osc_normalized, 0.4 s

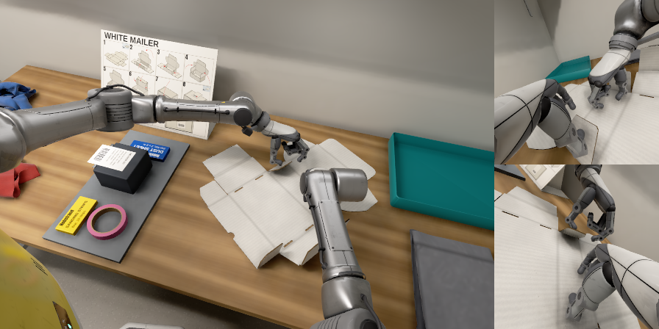R 735 -1 7, 0 0 -100, 54 84 1, 26, tips 15 21 122, 16 81 124, 7 47 80, -11 43 71. L 757 111 51, -4 -41 -91, -79 58 -22, 28, tips 15 -20 122, 16 -81 124, 7 -47 80, -11 -44 72. Base. Camera 233 -254 754, 45 48 -76, 75 -66 3

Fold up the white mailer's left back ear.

[0.007, 0.005, 0.031, 0.005, -0.004, 0.001, 0.39, 0.000, 0.000, 0.000, 0.001, -0.007, 0.002, 0.000, 0.000, 0.000, 0.000, 0.000, 0.000, 0.000, 0.001, -0.002, 0.000, 0.000, 0.000, 0.46, 0.000, -0.006, 0.000, 0.000, 0.000, 0.000, 0.000, 0.000, 0.000, 0.000, 0.000, 0.000, 0.000, 0.000, 0.000]
